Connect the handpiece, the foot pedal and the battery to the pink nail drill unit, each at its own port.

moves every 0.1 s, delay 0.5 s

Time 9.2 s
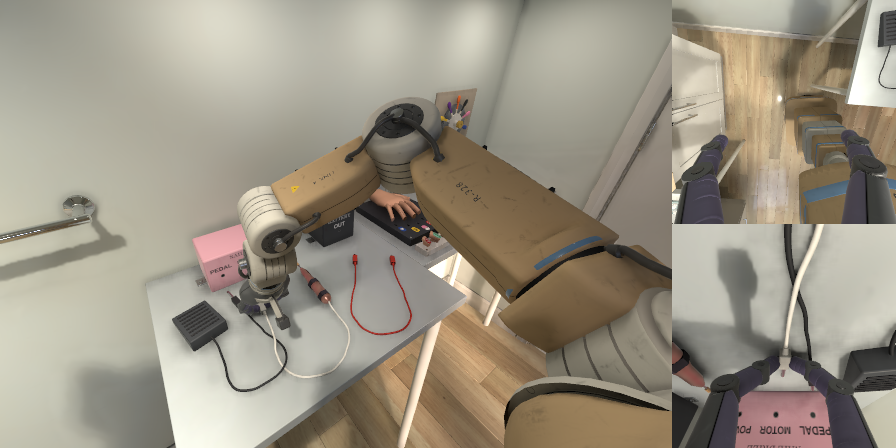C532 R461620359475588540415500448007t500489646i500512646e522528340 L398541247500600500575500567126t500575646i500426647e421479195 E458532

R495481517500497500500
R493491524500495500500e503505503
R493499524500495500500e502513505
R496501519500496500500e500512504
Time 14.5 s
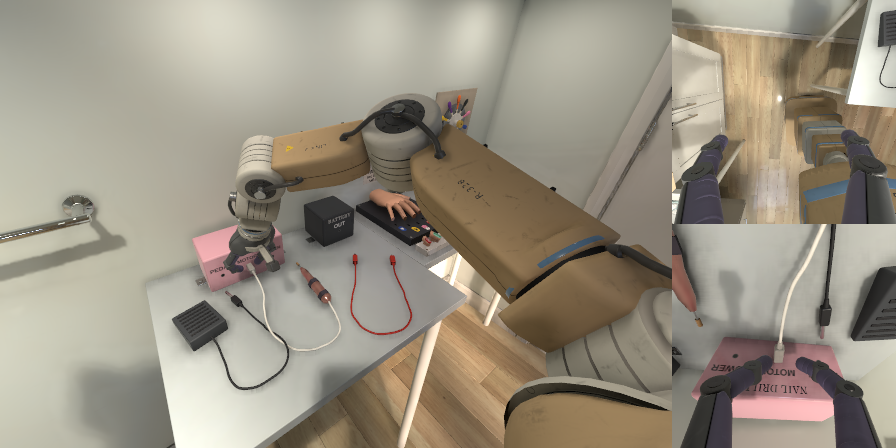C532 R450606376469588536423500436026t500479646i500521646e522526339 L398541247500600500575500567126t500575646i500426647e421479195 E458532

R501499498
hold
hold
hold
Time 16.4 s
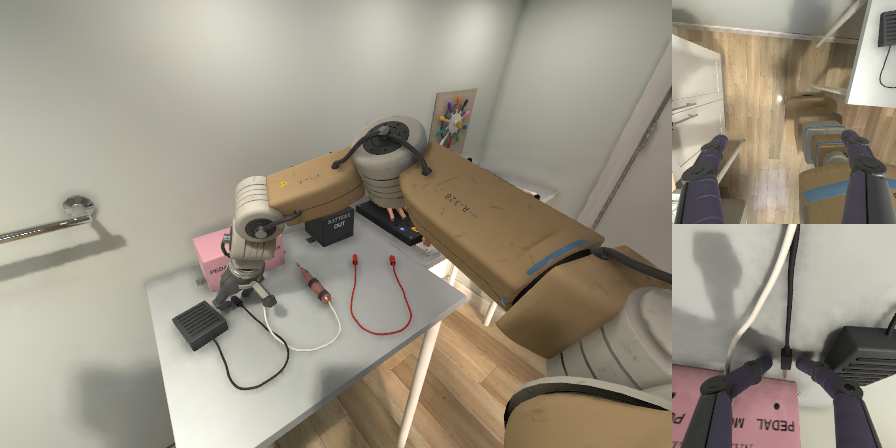C532 R445620365465588531434500425026t500479646i500521646e519533339 L398541247500600500575500567126t500575646i500426647e421479195 E458532

Rt500505500i500496500
hold
Rt500505500i500496500
Rt500505500i500496500
Rt500505500i500496500
Rt500505500i500496500
Rt500505500i500495500
Rt500501500i500499500
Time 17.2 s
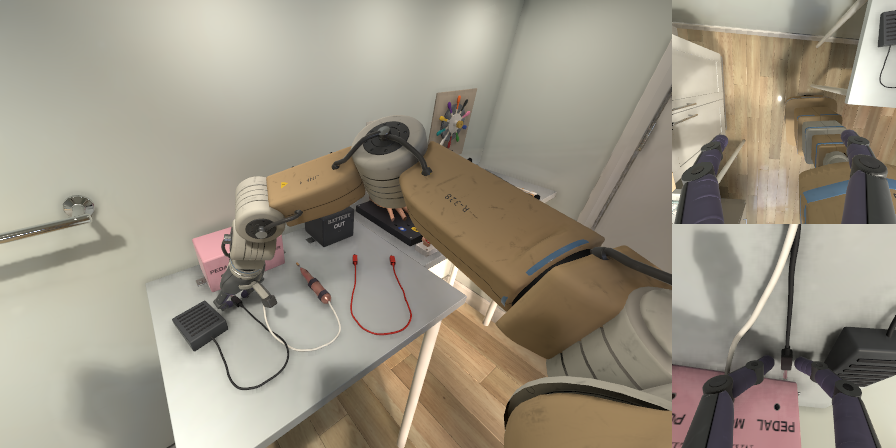C532 R445620365465588531434500425019t500483646i500518646e519533339 L398541247500600500575500567126t500575646i500426647e421479195 E458532

Rt500513494i500481491
Rt500524485i500464478
Rt500528482i500460473
Rt500521488i500468481
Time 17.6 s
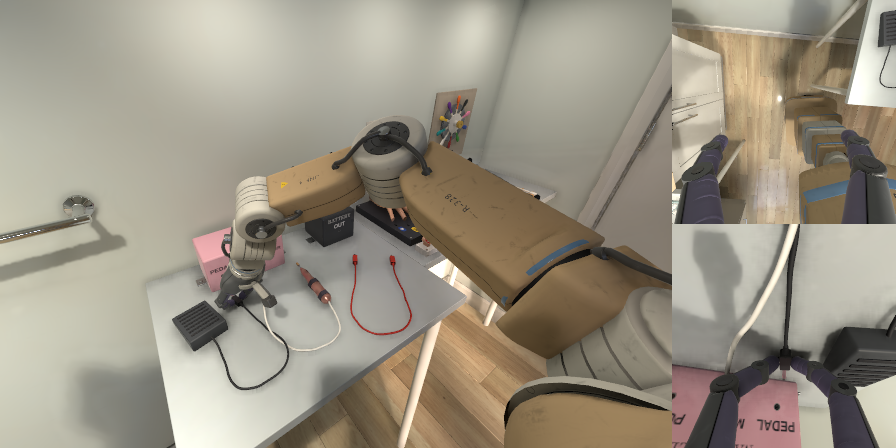C532 R445620365465588531434500425011t500487646i500515647e519533339 L398541247500600500575500567126t500575646i500426647e421479195 E458532

R501493499t500514493i500475488
R501483499t500512494i500478489
R500477498500502500500
R499477497500506500500
R497484496500510500500
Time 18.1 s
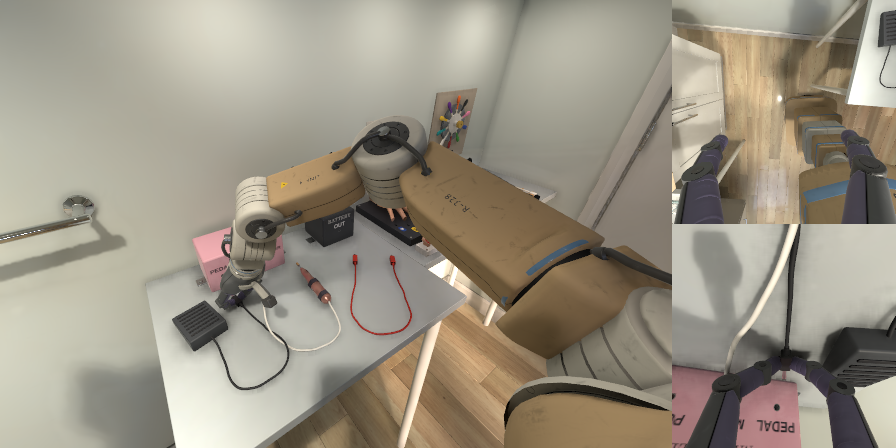C532 R445620365465588531434500425006t500491645i500513646e519533339 L398541247500600500575500567126t500575646i500426647e421479195 E458532

R497493495500513500500e483496489
R498500495501512500500
R498500497501509500500
R499500498500506500500
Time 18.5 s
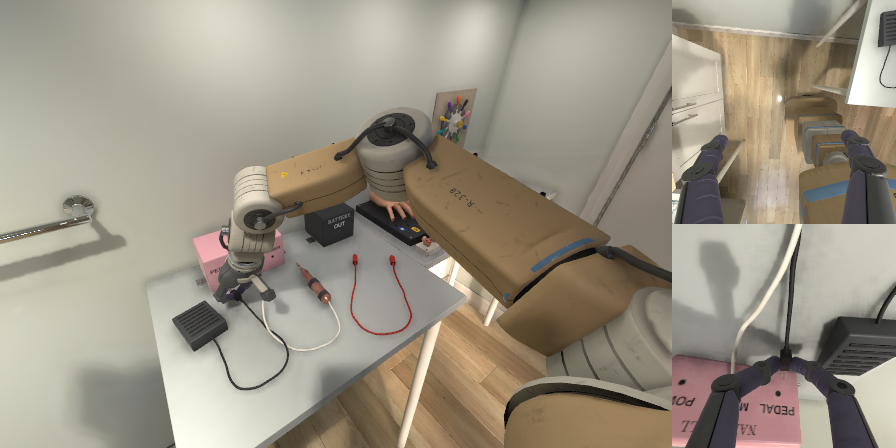C532 R445614364465588531432500426007t500489645i500513646e519529339 L398541247500600500575500567126t500575646i500426647e421479195 E458532

hold
hold
hold
hold
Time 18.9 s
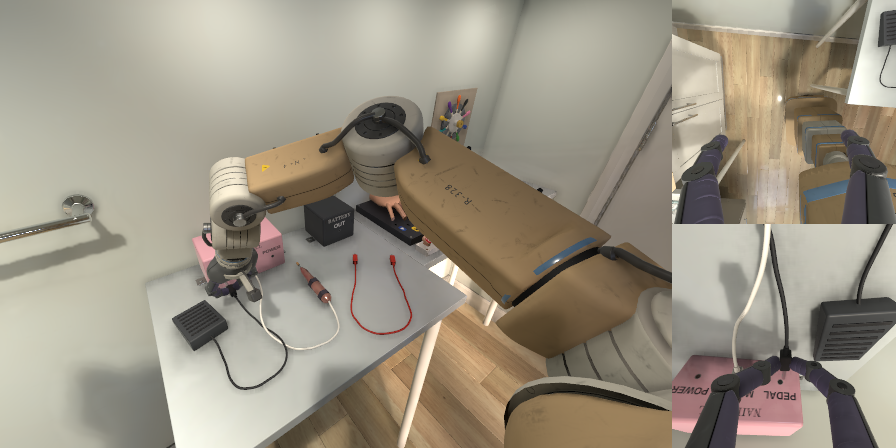C532 R444611363471588537421500439007t500489645i500513646e514527335 L398541247500600500575500567126t500575646i500426647e422479196 E458532

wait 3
R498498505499500499500
R495498511
R494499512499500499500
R495499510
R494498510
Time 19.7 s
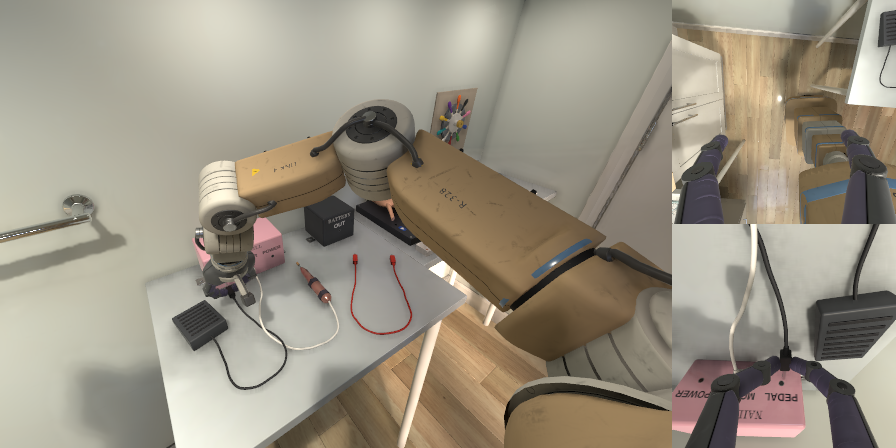C532 R444612363473588538419500442007t500489645i500513646e513528334 L398541247500600500575500567126t500575646i500426647e421479195 E458532

R493498511
R492498511
R492498512t500515493i500476488
R493499512t500519491i500472485
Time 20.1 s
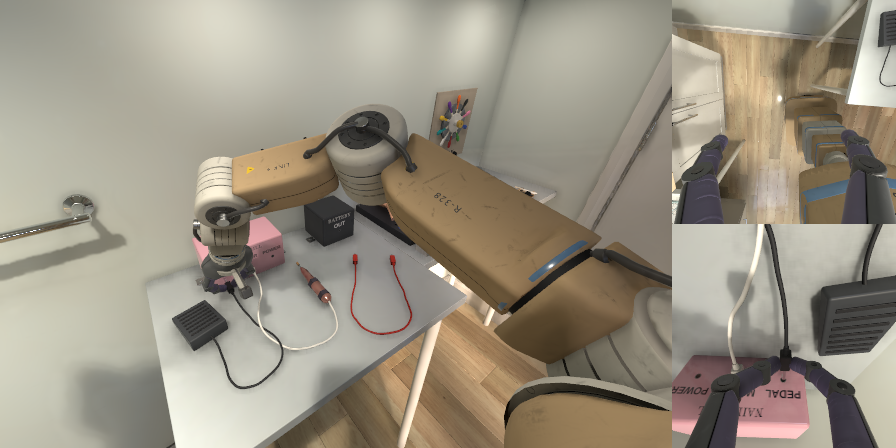C532 R442612367474589537419500442007t500489645i500513646e510530333 L398541247500600500575500567126t500575646i500426647e421479195 E458532

R493499512t500522488i500468481
R495498508t500525486i500464477
Rt500528483i500461474
R499498504t500530480i500457469
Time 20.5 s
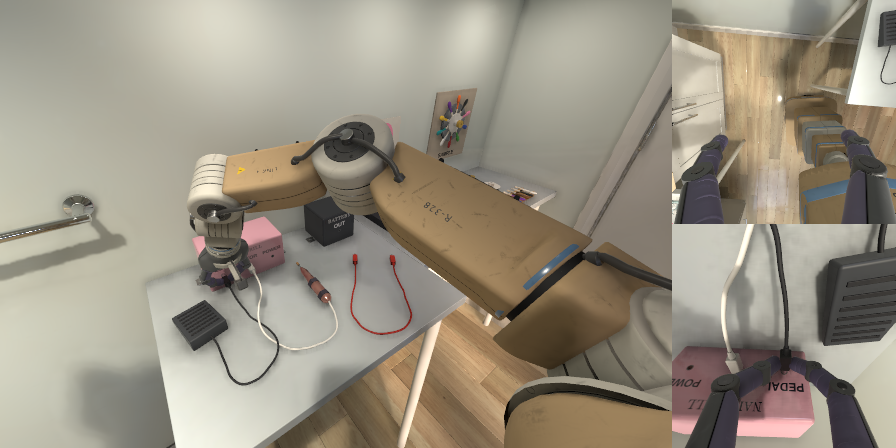C532 R438612372474590536419500442007t500489645i500513645e505532330 L398541247500600500575500567126t500575646i500426647e421479196 E458532

R501498500
R502497498t500530481
R503497496
R503497496
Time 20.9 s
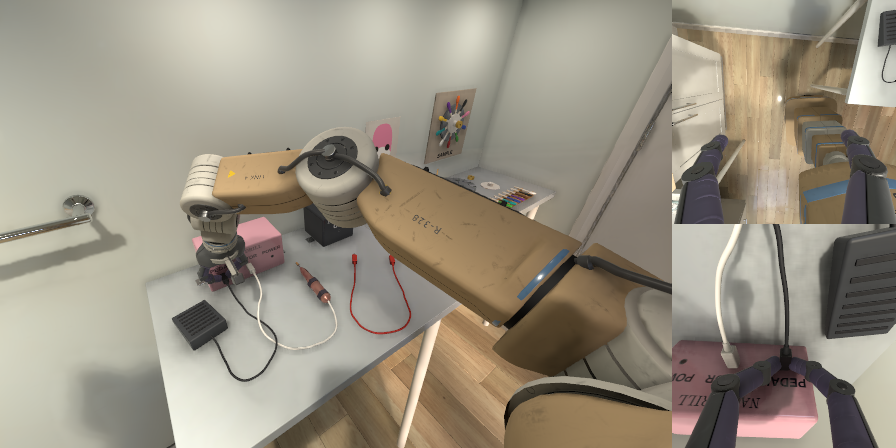C532 R436612375475590536419500442006t500490645i500512645e502534329 L397541248500600500575500567126t500575646i500426647e421479197 E458532

hold
hold
hold
hold
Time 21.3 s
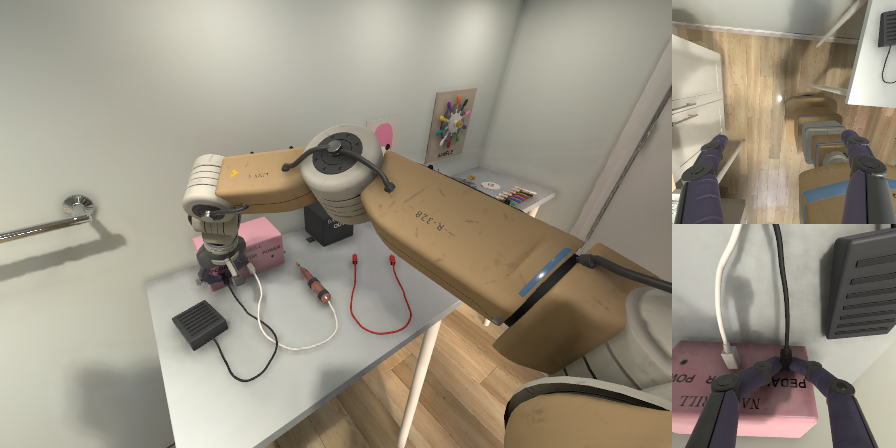C532 R437612374474589537419500442006t500490644i500513645e504533330 L397541248500600500575500567126t500575646i500426647e421479196 E458532

hold
hold
Rt500516492i500475488
Rt500499500i500499500
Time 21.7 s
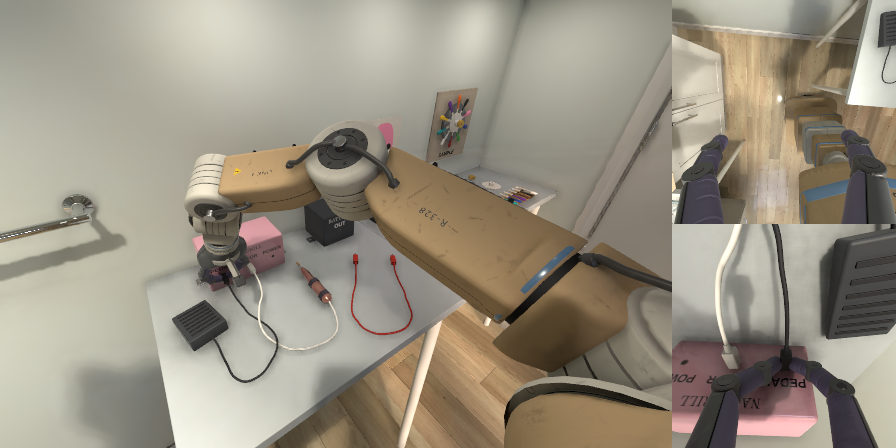C532 R437612373474589537419500442006t500490644i500513645e506532330 L398541247500600500575500567126t500575646i500426647e422479195 E458532

Rt500498500i500502500
Rt500496500i500504500
Rt500493500i500506500
Rt500491500i500507500
Rt500494501i500504501
hold
R503494497
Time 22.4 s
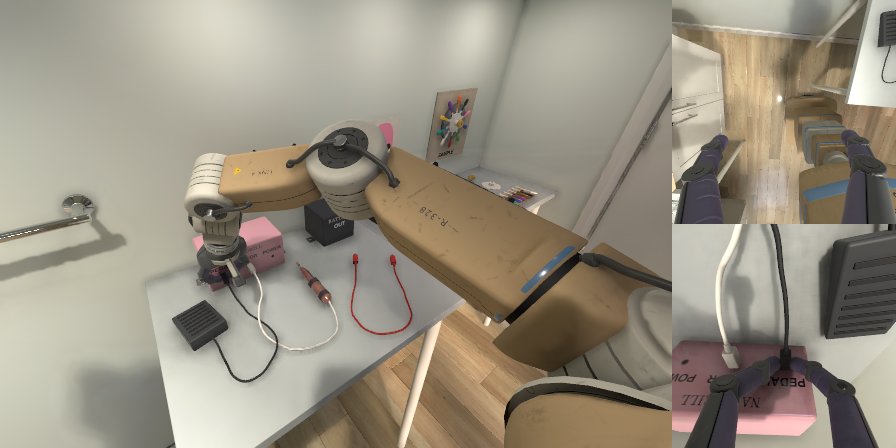C532 R437611373474589537419500442011t500487645i500515646e506532330 L398541247500600500575500567126t500575646i500426647e422479195 E458532

R506485495
R515479496500503500500
R529481500500506500500
R542487506500508500500
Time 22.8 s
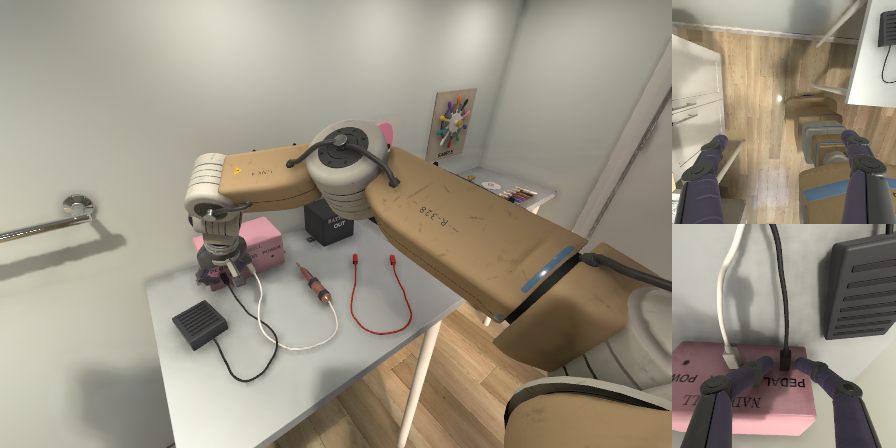C532 R438611373474589537419500442025t500479645i500521646e506532330 L398541247500600500575500567126t500575646i500426647e421479195 E458532

R548494511500510501500e534490517
R551498513500511500500e535492515
R551500513500511500500e534496513
R550500513500511500500
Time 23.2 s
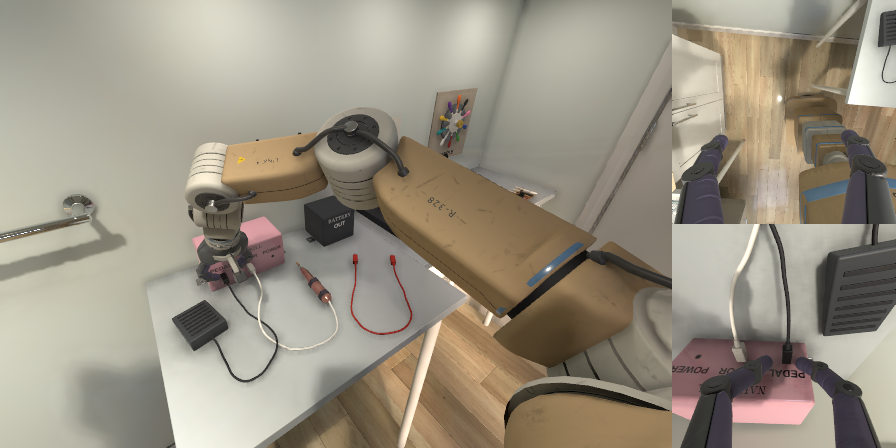C532 R442605372475589538417500444026t500479646i500521647e513526334 L398541247500600500575500567126t500575646i500426647e422479195 E458532

R550500513500511499500
R550499513500511499500
R551499513500511500500
R550499513500511500500
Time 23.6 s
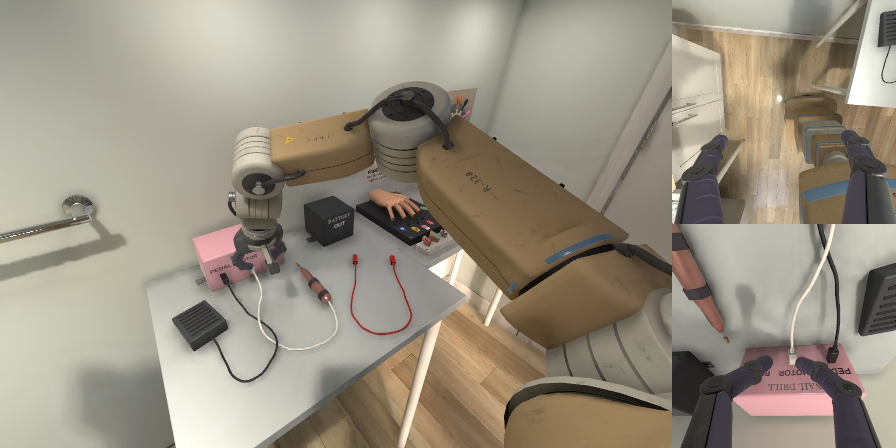C532 R460604376479589541411500455026t500479646i500521647e525523339 L398541247500600500575500567126t500575646i500426647e421479195 E458532

R550499513500511500500e532501502
R550499513500511499500
R550499513501511499500
R549500513501511500500
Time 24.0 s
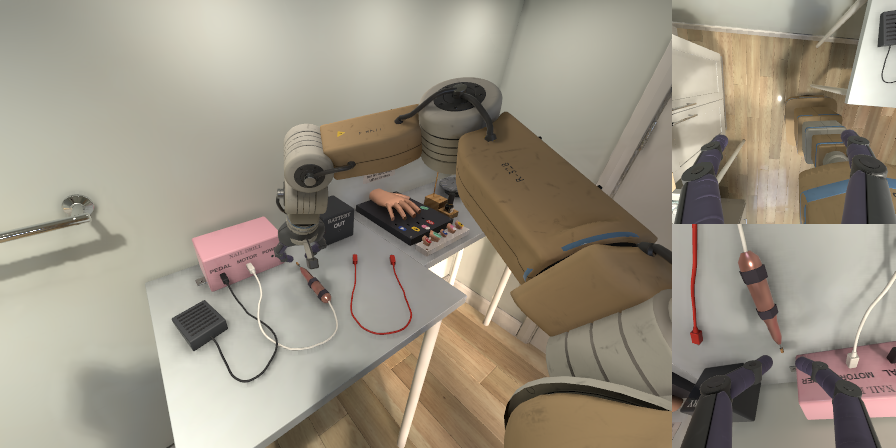C532 R484604383487589544404500472026t500479646i500521647e545523344 L398541247500600500575500567126t500575646i500426647e421479195 E458532

R550501513500510500500
R548503512500508499500
R544505510501505499500
R538507508501503499500
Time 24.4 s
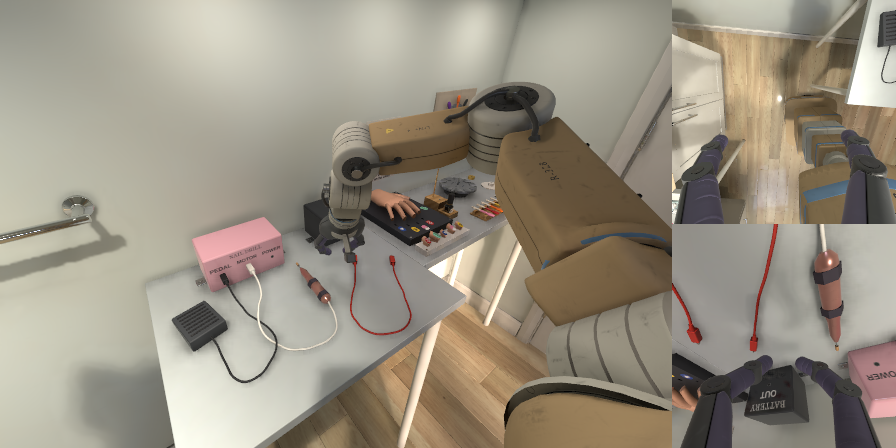C532 R504605388493589546401499487026t500479646i500521647e557524345 L398541247500600500575500567126t500575646i500426647e421479195 E458532

R527506505
R516503503
R506500501
hold
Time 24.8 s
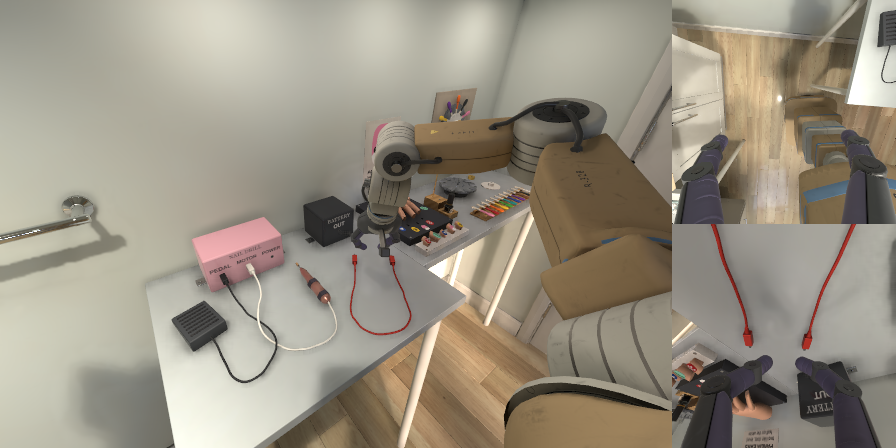C532 R528606395500589547400500502026t500479646i500521647e576530342 L398541247500600500575500567126t500575646i500426647e420479195 E458532

hold
hold
hold
hold
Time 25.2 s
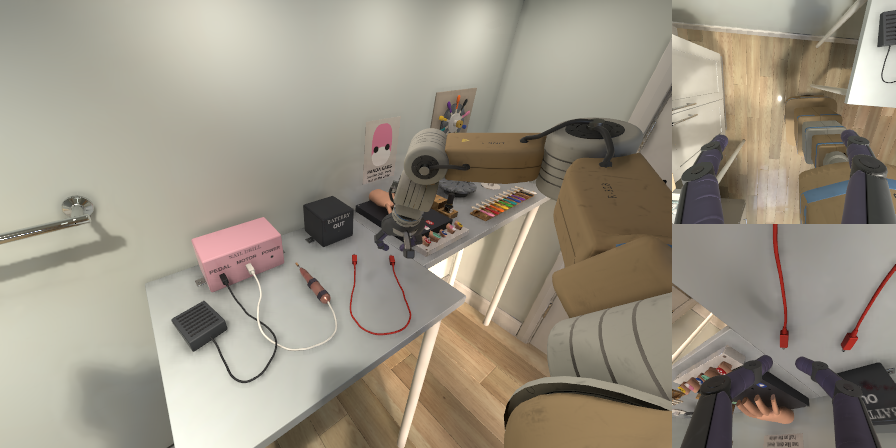C532 R537609397502588547400500503026t500479646i500521647e581533341 L397541247500600500575500567126t500575646i500426647e420479195 E458532

hold
hold
hold
R499497498
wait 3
R500505501
R500512504500500501500
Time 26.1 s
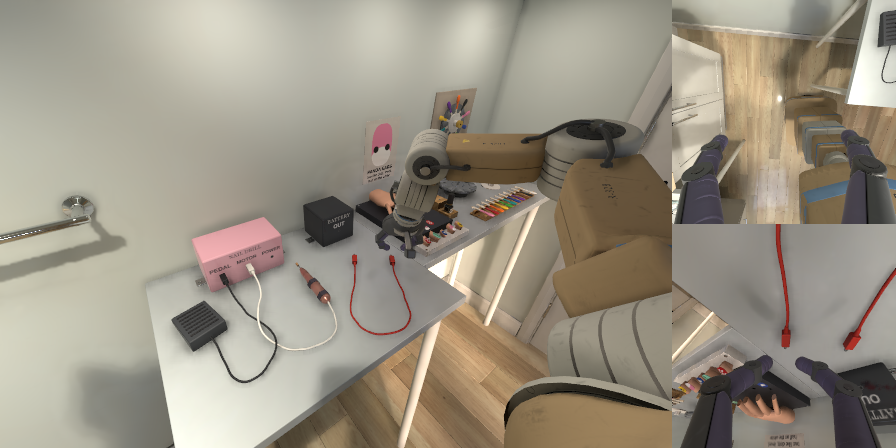C532 R538609398502588547400500503026t500479646i500521647e581533341 L397541247500600500575500567126t500575646i500426647e420479195 E458532

R500517504
R500520502e496513504
R499516500e498515503
R500510499
R500504498
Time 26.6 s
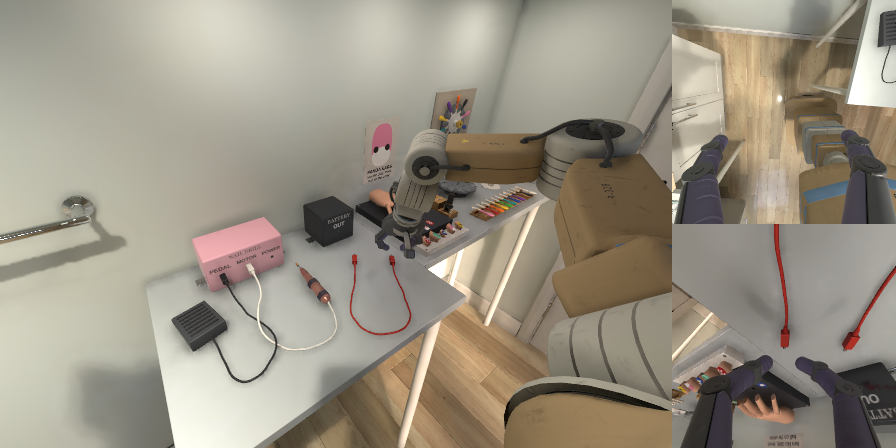C532 R537610398502588547400500503026t500479646i500521647e581533341 L397541247500600500575500567126t500575646i500426647e420479195 E458532

hold
R500498499
hold
hold
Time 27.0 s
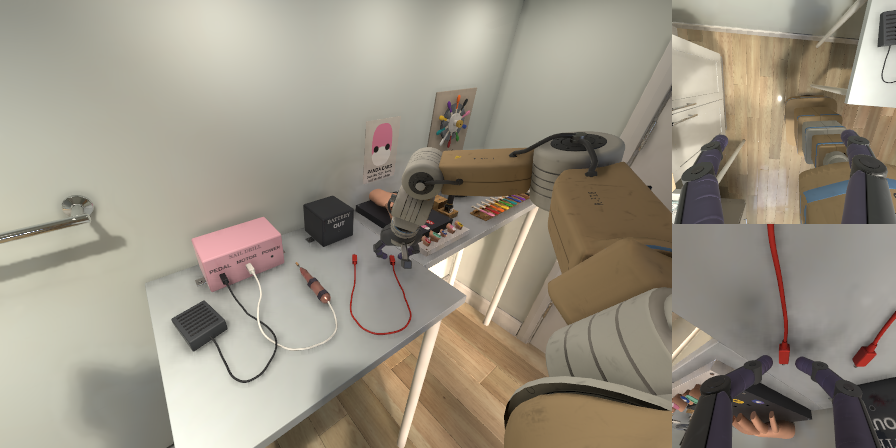C532 R537618400501588547400500503026t500479646i500521647e580538342 L397541247500600500575500567126t500575646i500426647e420479195 E458532

hold
hold
Rt500505500i500494500
hold
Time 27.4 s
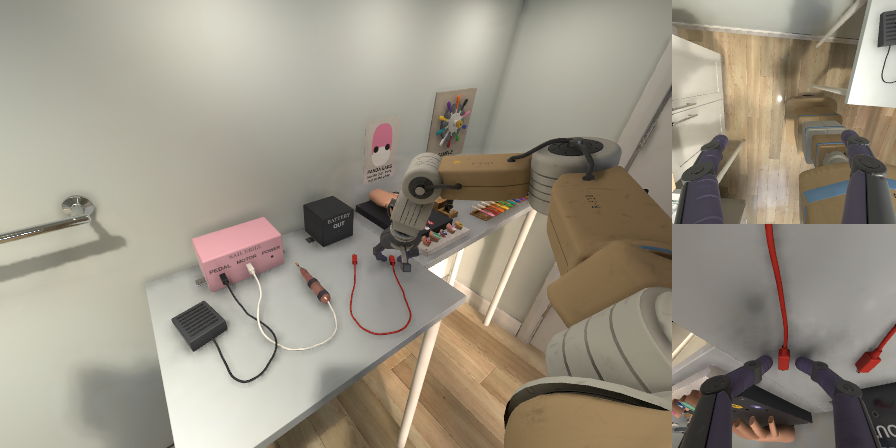C532 R537620400501588547400499503026t500479646i500521647e580539342 L397541247500600500575500567126t500575646i500426647e420479195 E458532

Rt500505500i500494500
Rt500505500i500494500
Rt500505500i500494500
Rt500505500i500494500
Rt500506498i500490496
Rt500518490i500472484
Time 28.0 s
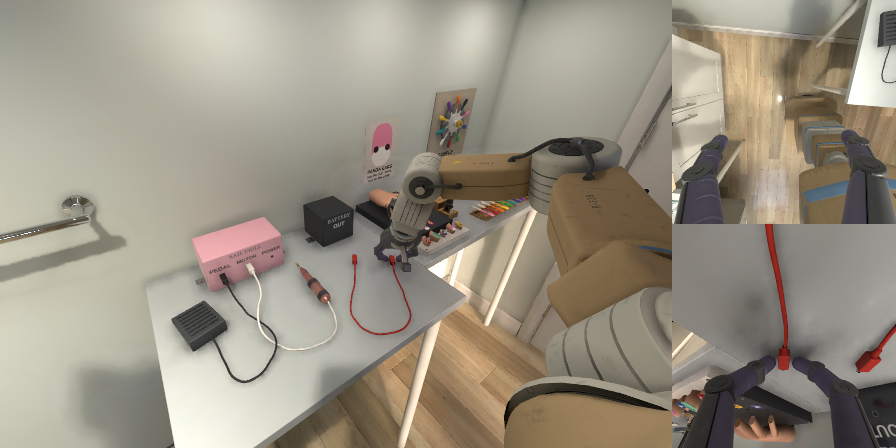C532 R537620400501588547400499503016t500484646i500516647e580539342 L397541247500600500575500567126t500575646i500426647e420479195 E458532

Rt500529481i500458469
Rt500532479i500456465
R500492498i500455466
R500482498t500530481
R496474501500497500500
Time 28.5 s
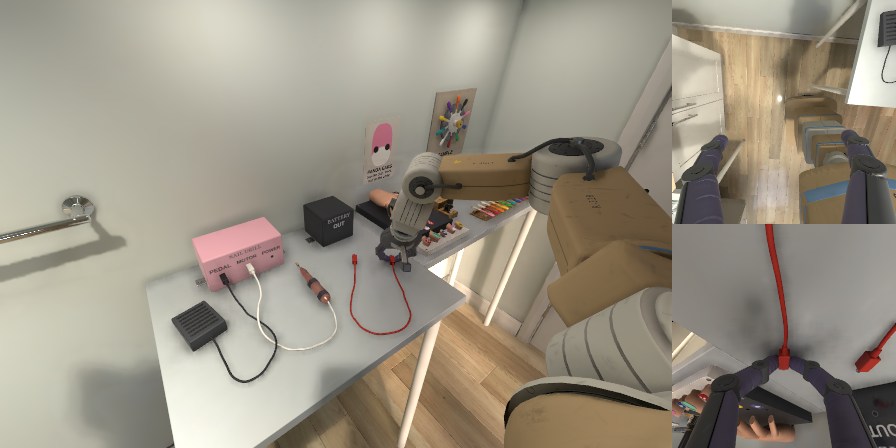C532 R537620400501588547400499503008t500487646i500512647e580539342 L397541247500600500575500567126t500575646i500426647e420479195 E458532

R489472505500491500500
R483478507500486499500
R479488509500483499500
R478495510500482500500
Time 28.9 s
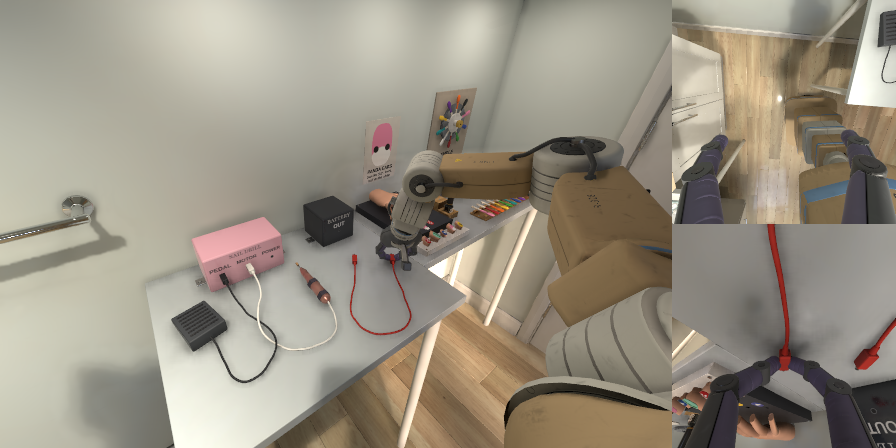C532 R537617400501588547400499503006t500489645i500511646e581538342 L397541247500600500575500567126t500575646i500426647e420479195 E458532

R477498511501481500500
R478498510501481500500
R478498510500481501500
R476500511500482501500
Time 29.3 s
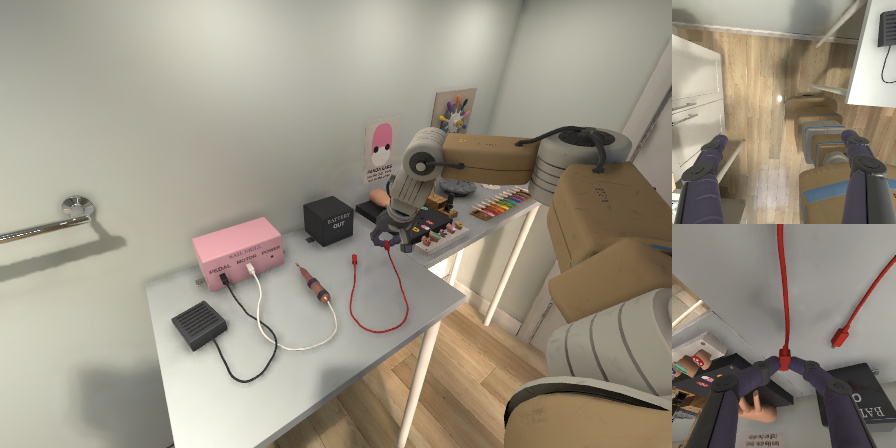C532 R532609402494588546401500488006t500489645i500511646e580536342 L397541247500600500575500567126t500575646i500426647e420479195 E458532

R473502513501483500500
R475504513501488500500e470498507
R479505511e470499506
R486503506e479503504
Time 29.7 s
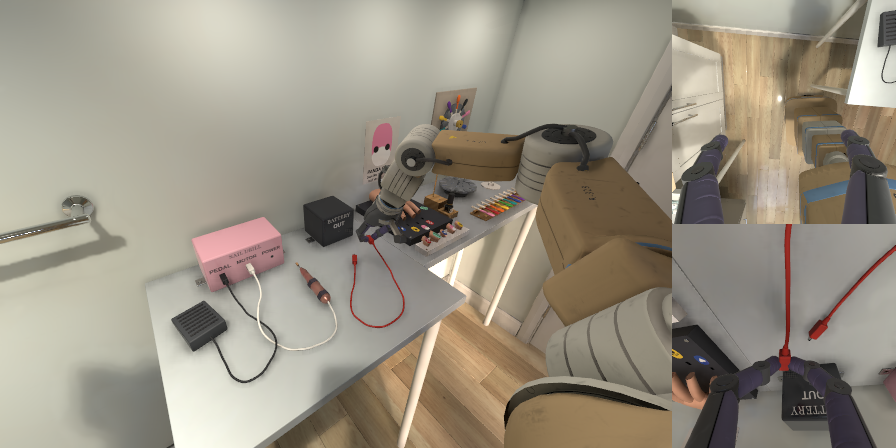C532 R520608408480588542410500457006t500489645i500511646e575535344 L397541247500600500575500567126t500575646i500426647e420479195 E458532

R494501501500500500500
hold
hold
hold
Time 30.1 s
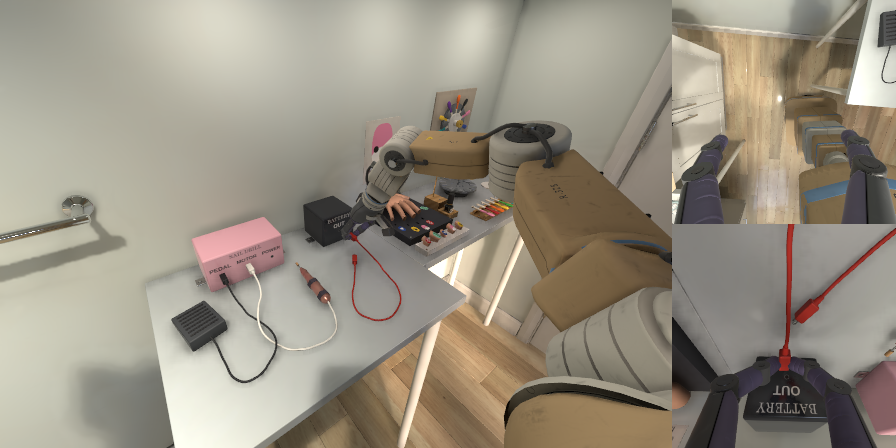C532 R510610413473588538419500442006t500489645i500511646e566535346 L397541247500600500575500567126t500575646i500426647e421479195 E458532

hold
hold
hold
R498499504500500499500
R495499509499499499500
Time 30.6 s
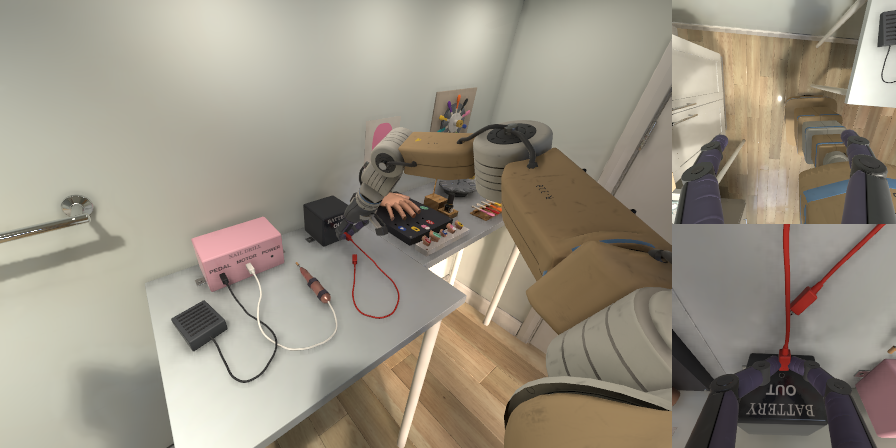C532 R508611415473588538419500442006t500489645i500511646e561535347 L398541247500600500575500567126t500575646i500426647e421479195 E458532

R493499509
R494498507
R495498506
R494497507
R493498509
R493499509
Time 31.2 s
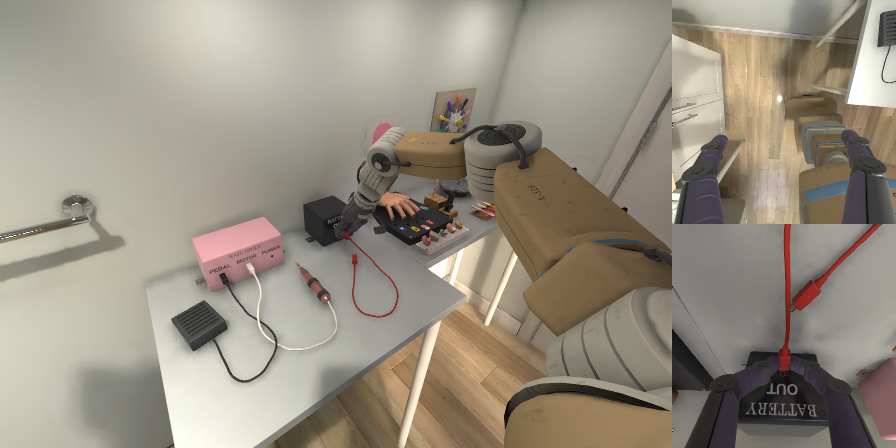C532 R507612418473589537419500441006t500489645i500511646e555536348 L398541247500600500575500567126t500575646i500426647e421479195 E458532

R494498507
R495498506
R497498503
R499498500
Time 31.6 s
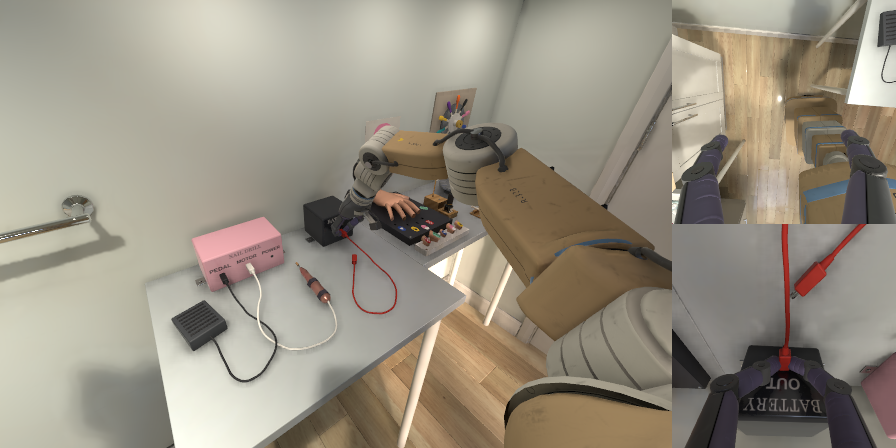C532 R504612421473589536419499441006t500489645i500511646e549537348 L398541247500600500575500567126t500575646i500426647e421479196 E458532

R501498498
R502497496
R501497496
R501498496
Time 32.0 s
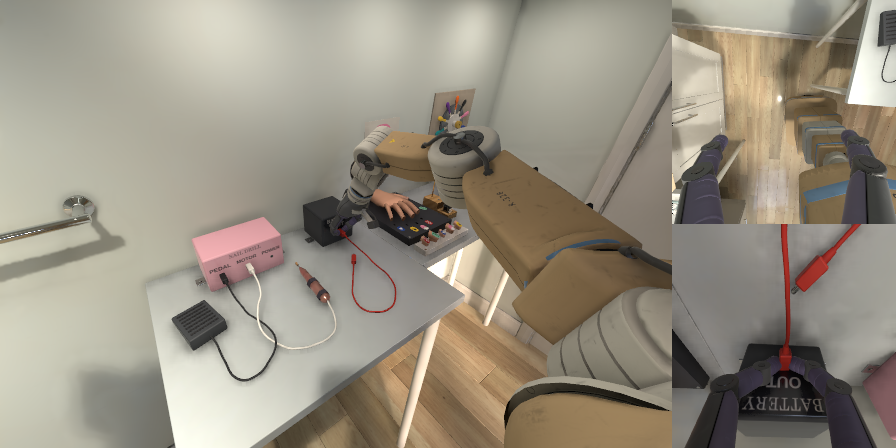C532 R504612422474590535419500441006t500490644i500512646e547538349 L397541248500600500575500567126t500575646i500426647e420479197 E458532

hold
hold
hold
hold
